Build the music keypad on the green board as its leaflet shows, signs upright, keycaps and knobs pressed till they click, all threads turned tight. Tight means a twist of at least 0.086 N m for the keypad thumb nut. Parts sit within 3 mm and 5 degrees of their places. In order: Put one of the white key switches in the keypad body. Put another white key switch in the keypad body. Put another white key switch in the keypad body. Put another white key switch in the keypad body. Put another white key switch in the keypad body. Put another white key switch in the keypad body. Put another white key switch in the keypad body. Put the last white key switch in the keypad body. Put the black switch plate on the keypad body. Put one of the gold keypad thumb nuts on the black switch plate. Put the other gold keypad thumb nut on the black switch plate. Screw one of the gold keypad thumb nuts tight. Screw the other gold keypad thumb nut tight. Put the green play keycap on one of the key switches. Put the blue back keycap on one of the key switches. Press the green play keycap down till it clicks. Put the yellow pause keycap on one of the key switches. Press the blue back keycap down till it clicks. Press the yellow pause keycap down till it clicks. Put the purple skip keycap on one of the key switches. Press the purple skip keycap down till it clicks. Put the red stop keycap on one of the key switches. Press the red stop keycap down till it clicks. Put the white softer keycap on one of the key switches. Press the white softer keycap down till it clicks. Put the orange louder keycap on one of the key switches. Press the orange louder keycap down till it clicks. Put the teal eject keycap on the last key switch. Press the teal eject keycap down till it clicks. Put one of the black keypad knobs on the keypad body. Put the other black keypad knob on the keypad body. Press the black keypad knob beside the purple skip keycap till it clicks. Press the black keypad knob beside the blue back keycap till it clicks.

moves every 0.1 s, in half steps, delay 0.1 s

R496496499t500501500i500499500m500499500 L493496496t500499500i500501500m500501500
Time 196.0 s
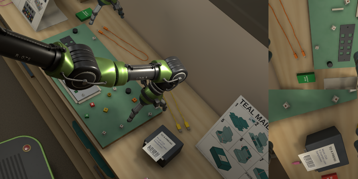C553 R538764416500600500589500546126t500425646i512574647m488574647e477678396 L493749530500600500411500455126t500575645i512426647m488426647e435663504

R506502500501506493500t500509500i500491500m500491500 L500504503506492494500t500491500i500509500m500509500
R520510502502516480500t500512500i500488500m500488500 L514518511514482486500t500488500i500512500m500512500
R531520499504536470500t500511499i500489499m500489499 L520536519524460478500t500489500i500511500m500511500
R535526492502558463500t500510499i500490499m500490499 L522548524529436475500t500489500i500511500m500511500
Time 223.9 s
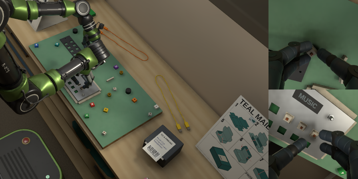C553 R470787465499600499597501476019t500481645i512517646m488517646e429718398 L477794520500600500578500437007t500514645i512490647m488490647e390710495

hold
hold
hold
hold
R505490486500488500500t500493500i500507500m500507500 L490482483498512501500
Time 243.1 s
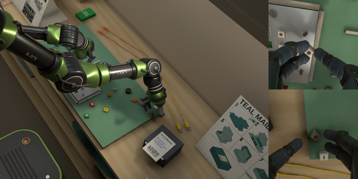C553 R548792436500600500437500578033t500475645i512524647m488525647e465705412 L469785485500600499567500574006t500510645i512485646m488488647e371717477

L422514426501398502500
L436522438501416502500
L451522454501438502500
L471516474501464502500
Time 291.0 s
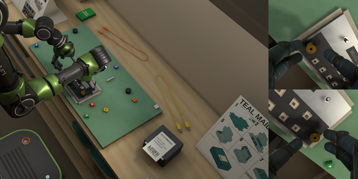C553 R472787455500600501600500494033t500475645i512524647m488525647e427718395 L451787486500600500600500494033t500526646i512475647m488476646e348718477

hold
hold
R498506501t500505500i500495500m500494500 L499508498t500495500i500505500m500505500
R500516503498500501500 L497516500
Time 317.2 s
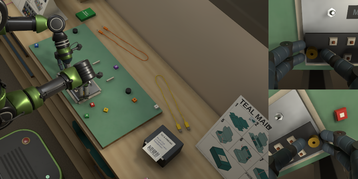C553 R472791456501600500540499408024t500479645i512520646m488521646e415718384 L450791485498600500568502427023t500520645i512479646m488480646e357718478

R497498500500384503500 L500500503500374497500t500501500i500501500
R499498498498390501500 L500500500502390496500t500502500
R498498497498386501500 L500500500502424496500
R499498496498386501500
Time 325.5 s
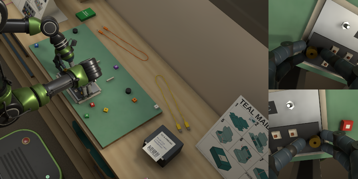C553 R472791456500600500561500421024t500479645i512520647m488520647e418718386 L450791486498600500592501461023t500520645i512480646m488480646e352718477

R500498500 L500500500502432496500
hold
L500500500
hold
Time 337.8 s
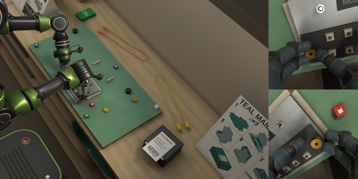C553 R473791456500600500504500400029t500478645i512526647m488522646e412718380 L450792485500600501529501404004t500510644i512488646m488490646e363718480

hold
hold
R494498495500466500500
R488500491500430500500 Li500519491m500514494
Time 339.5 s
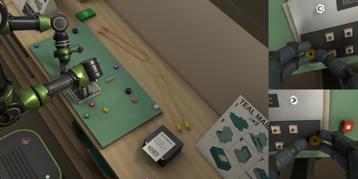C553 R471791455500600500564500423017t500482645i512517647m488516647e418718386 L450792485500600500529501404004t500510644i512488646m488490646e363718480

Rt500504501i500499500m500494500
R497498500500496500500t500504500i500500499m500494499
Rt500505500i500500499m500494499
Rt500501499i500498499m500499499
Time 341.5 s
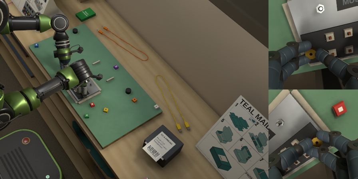C553 R472791456500600500503500400000t500491643i512513646m488494640e412717379 L450792485500600500529500404004t500511644i512489646m488489646e363718480

hold
hold
hold
R499498498500500500500
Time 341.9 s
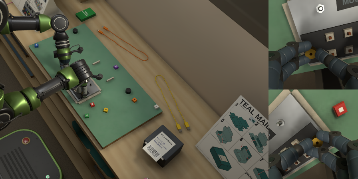C553 R472791457500600500504500400000t500492643i512513646m488495640e412718380 L450792485500600500529500404004t500511644i512489646m488489646e363718480

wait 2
Rt500518490m500497498
R499498498t500517490m500498498
Rt500518490i500482492
Rt500517490
Rm500498499
hold
Rt500510494i500487494m500505501
Rt500496500i500498498m500518505
Rt500485503i500506500m500521506
Rt500483503i500507500m500527507
R498500497t500488502i500506500m500526508
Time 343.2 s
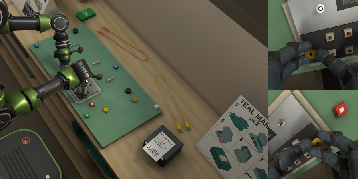C553 R472791457500600501504501400008t500484644i512518646m488499639e412718380 L450792485500600500529500404004t500511644i512489646m488490646e363718480

Ri500504500m500530508
Ri500502500m500532509
Rt500497501m500534508
Rt500498501m500534508
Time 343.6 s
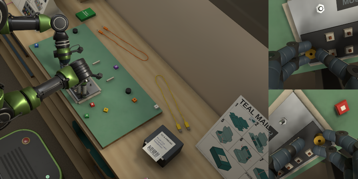C553 R472791458500600501503501400020t500478645i512523647m488507641e412718380 L450792485500600500529500404004t500511644i512489646m488490646e363718480

Rt500499501i500499500m500534507
Rt500500501i500498500m500499500
Rt500501501m500486498
Rm500483498
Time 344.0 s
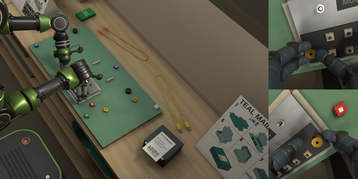C553 R472791457500600501504501400035t500477646i512522647m488535649e412718380 L450792485500600500529501404004t500511644i512489646m488489646e363718480

Rt500501500i500499500
Rt500501500m500495499
hold
R496502495498484501500
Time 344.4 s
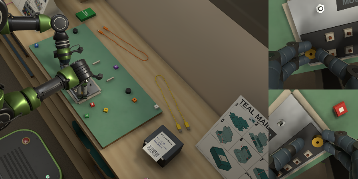C553 R472791457500600501504501400028t500477646i512521646m488523647e412718380 L450792485500600500529500404004t500511644i512489646m488489646e363718480

R493502488497452500500m500499500
R490502483497418500500t500501500
R490498487500398500500
R495498494501406502500
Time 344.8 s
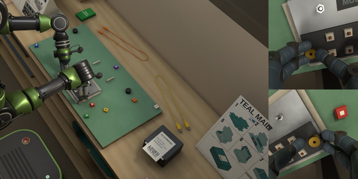C553 R472791455500600500526499403026t500478646i512521646m488521647e413718382 L450792485500600500529500404004t500511644i512489646m488489646e363718480

R496498498501440502500t500499500
hold
hold
hold
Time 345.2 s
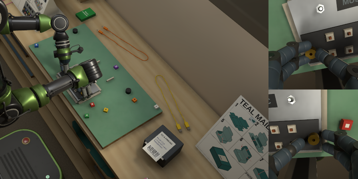C553 R471791454500600500563500422027t500478646i512521646m488521647e417718386 L450792485500600500529500404004t500511644i512489646m488489646e363718480

hold
R500498500500498500500t500506500i500495500m500495500
hold
R500500500500496500500t500506500i500495500m500495500
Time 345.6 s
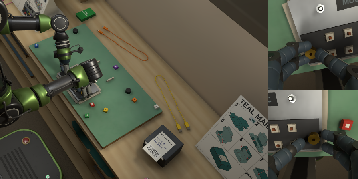C553 R471791454500600500563500423020t500481646i512518647m488518647e418718386 L450792485500600500529500404004t500511644i512489646m488489646e363718480

R497500500t500506500i500495500m500495500
R497500500500496500500t500506500i500495500m500495500
R497498500500496500500t500506500i500495500m500495500
Rt500501500i500500499m500495500
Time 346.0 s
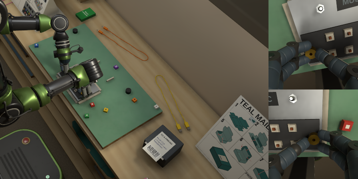C553 R471791455500600500565500424010t500487646i512515647m488513647e418718386 L450792485500600500529500404004t500511644i512489646m488489646e363718480

Rt500500499i500500499m500495500
R499500498499498498500m500495500
R499500498499500498500m500494500
R500498500500518500500t500507497i500496498m500497498
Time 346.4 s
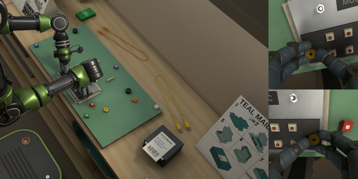C553 R471791454500600500566500425009t500486646i512516647m488508647e418718386 L450792485500600500529500404004t500511644i512489646m488489646e363718480

R500498500500538500500t500516493i500489496m500492495
R500498500500552500500t500523489i500484494m500487493
R500498500500558500500t500523488i500482493m500488493
R502498499502560499500i500481492
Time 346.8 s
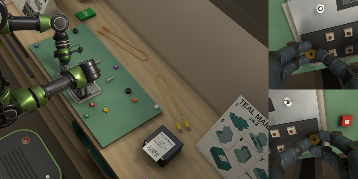C553 R471791455500600499549500413000t500489645i512515646m488498642e416718384 L450792485500600500529500404004t500511644i512489646m488490646e363718480

R503498498502560499500m500494497
R503498498502560499500
R504498499500556497500
R507496500500542497500m500495497
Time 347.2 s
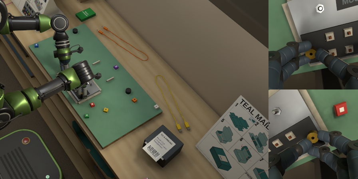C553 R470791455499600500517500401000t500490644i512514646m488496641e412718381 L450792485500600500529500404004t500511644i512489646m488490646e363718480

hold
hold
hold
hold
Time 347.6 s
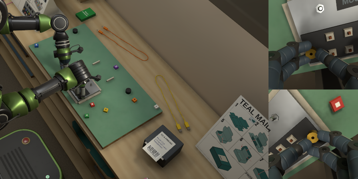C553 R470791455499600500503500400000t500490644i512514646m488496641e411717379 L450792485500600500529500404004t500511644i512489646m488490646e363718480

R499500498500500500500
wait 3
R499498498500500500500
hold
hold
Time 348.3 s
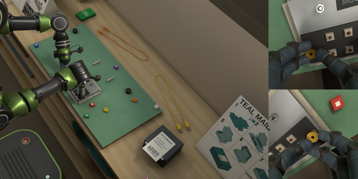C553 R470792455499600500504500400000t500491644i512514646m488497641e411717379 L450792485500600500529500404004t500511644i512489646m488490646e363718480

hold
Ri500483493
R504498502
Rt500517490m500494497
Rt500511493i500488495m500500499
Rt500497499i500498499m500512503
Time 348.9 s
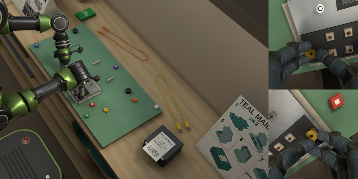C553 R469792455499600499504499400000t500494643i512513646m488499642e411717378 L450792485500600500529500404004t500511644i512489646m488490646e363718480

Rt500484502i500506500m500519504
Rt500482503i500508501m500520505
Rt500483503i500508501m500516503
Rt500493501i500505501m500508501
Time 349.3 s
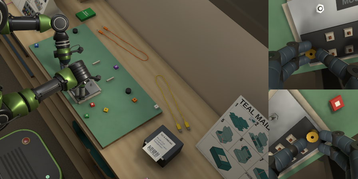C553 R470792455499600500504500400022t500479645i512519646m488517646e411717379 L450792485500600500529500404004t500511644i512489646m488490646e363718480

Rt500499500i500502500
Rt500502500
Ri500499500
hold
Rt500501500m500499500
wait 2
Lt500487494i500511495m500509496
Lt500498499i500502499m500502499
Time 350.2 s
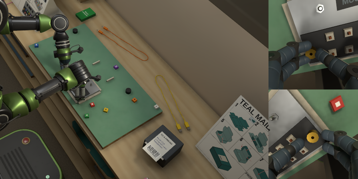C553 R470792455499600500504500400027t500477645i512521647m488521646e411717379 L450792485500600500529500404006t500512644i512488646m488489646e363718480

Lt500501500i500499500m500499500
Lt500502500i500498500m500498500
Lt500503500i500497500m500496500
Lt500506500i500494500m500493500
Lt500508500i500493500m500491500
hold
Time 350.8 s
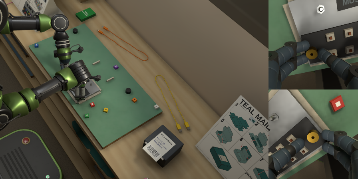C553 R470792455499600500504500400027t500477645i512521647m488521646e411717379 L450792485500600500529500404017t500517645i512483646m488484646e363718480

Lt500503501m500497501
Li500498501
hold
Lt500501500
R500496500 L497496500
R505488496500502497500 L497490500
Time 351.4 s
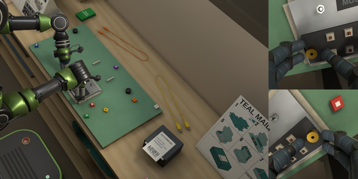C553 R470792455499600500504500400027t500477645i512521647m488521646e411717379 L450791485500600500529500404026t500522645i512478647m488479647e363718480

R508476497 L497480500
R506466495 L499468498
R502464496 L499464498
R499474498 L499474498
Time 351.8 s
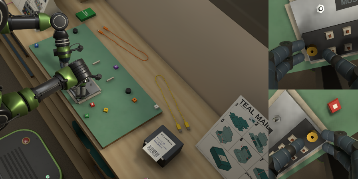C553 R471788455500600500503500400027t500477645i512521647m488521646e410717378 L450789485500600500529500404026t500522645i512478647m488479647e363718480

R497486500
hold
hold
hold
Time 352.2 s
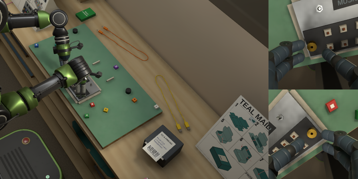C553 R471785455500600500503500400027t500477645i512521647m488521646e410717378 L450786485500600500529500404027t500522645i512478647m488479647e362718480

R504500479500518500500t500497500i500504500m500503500 L494494505500514500500t500503500i500497500m500496500
R514504455500538500500 L487492512500532500500
R527518412500572500500i500503500m500503500 L477494522500560500500
R538532384500596500500 L469496528500582500500
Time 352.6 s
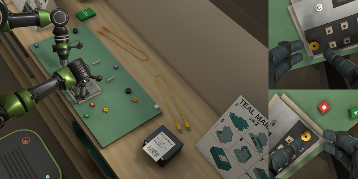C553 R474786448500600500484500401032t500475645i512524647m488524646e406716376 L448785487500600500513500401032t500525645i512476647m488476647e364718480

R535536384500594500500 L464496535505594494500
R527532410499574498500 L460494537509596486500
R515520446499544498500 L458492537518594474500
L456490538526592465500
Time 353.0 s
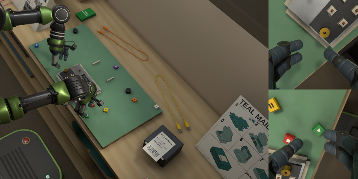C553 R479792432499600500441500419033t500475645i512524647m488524647e397714375 L443784493509600503459507409033t500525645i512476647m488475647e363718480

L455490536532600466500
L456490538538610474500
L458492537540620487500
L460496537538626501500
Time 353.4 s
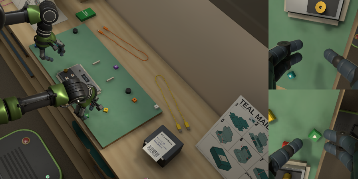C553 R479792431499600500439500421033t500475645i512524647m488524647e397714375 L437783499530595510422530444033t500525645i512476647m488475647e353718477

L462500539532626516500
L464504539527622530500
L464506539518614541500
L467508540513604548500
